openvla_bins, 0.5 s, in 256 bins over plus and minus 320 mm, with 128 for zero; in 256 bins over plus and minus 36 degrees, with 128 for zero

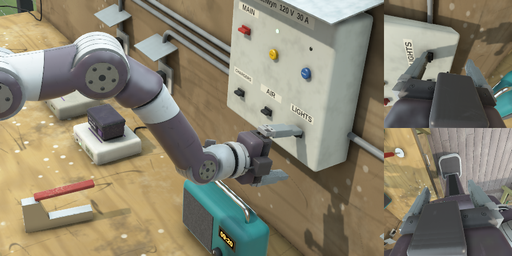R -484 184 721, -3 86 51, -85 24 -46, 94. L 193 51 1246, 83 -7 56, -20 89 41, 94. Camera 1880, 3 -86 -51

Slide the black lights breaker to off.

128 128 128 128 128 128 255 128 133 131 127 127 128 255
